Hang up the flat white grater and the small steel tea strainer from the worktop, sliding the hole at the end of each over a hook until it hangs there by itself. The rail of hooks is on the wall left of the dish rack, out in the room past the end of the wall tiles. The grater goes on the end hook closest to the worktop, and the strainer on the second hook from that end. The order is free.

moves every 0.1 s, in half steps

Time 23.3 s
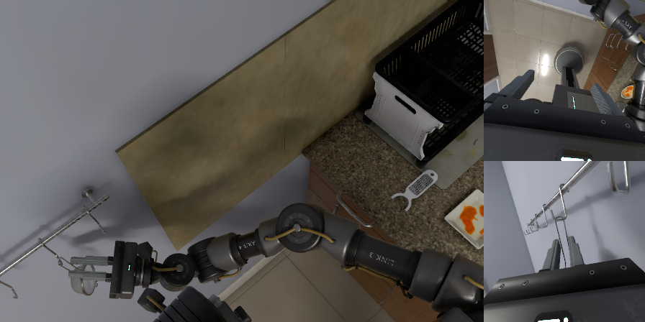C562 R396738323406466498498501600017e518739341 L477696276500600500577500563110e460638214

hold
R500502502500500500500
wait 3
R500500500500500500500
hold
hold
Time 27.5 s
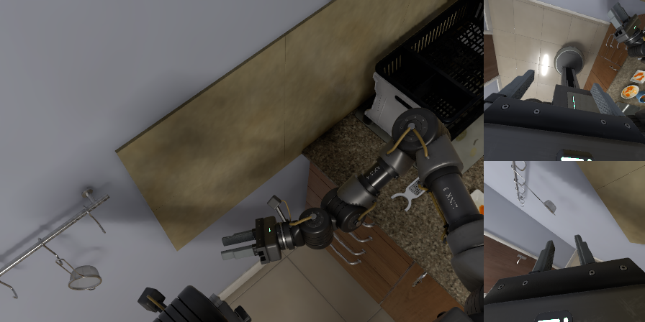C562 R474770342403518486499557582040e583730388 L477696276500600500577500563110e460638214

R613548544477514465503e621486513
R611548545479516465500e612478505
R611550545478518467508e615486498
R609550547478520467500
R609548547478524467507
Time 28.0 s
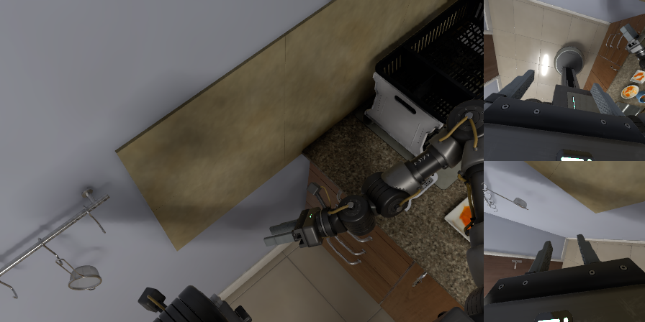C562 R498780352408539494524567571048e611727389 L477696276500600500577500563110e459638214

R606548549480526469500e597482485
R604546549482528471507e596496479
R606546549482528471500e595500473
R604544549482530471505e580488475
R600544548481530473500e575492472
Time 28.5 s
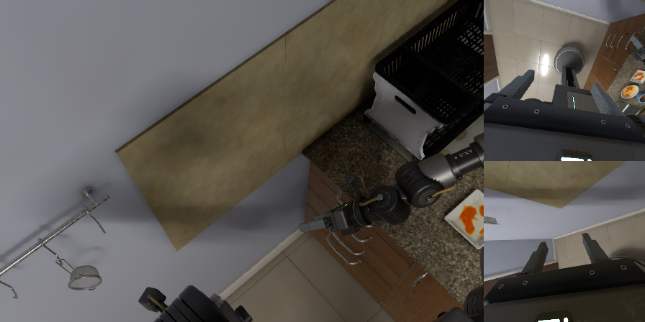C562 R526792364422562506556567549067e633725384 L478696276500600500577500563110e460638214

R598544548481532473503e567496469
R594542547481532475500
R592542547481532475500
R589540546479532477500
R587538544479532479500
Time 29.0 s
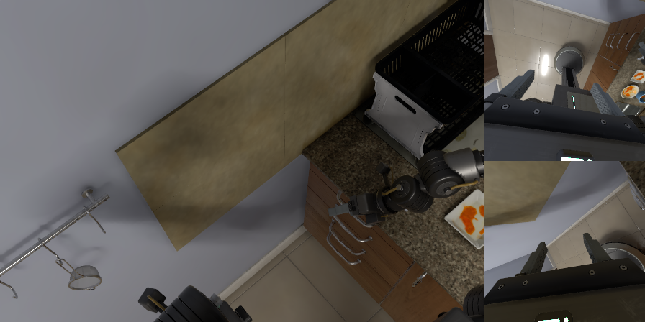C562 R548801375438577513578559521070e648724377 L477696276500600500577500563110e460638214

R585538544479534479500
R585536544481534479500
R583536544481534479500
R583536542481534479500
R581534541483536477500
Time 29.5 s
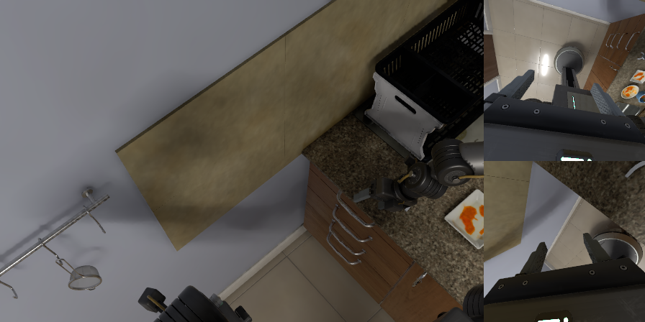C562 R567810386455588515588547488070e656724372 L477696276500600500577500563110e460638214

R579534543485536478500
R577532543489536478500
R575532543491536477500
R573530540493536475500
R571530540493536475500
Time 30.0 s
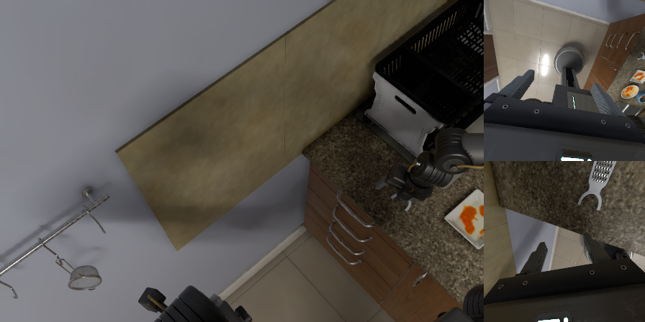C562 R585818396477596517587528459070e656725372 L477696276500600500577500563110e460638214

R571530542496536473500
R569530542496536473500
R569528542498536473500
R571528540498536473500
R570526538497534475500
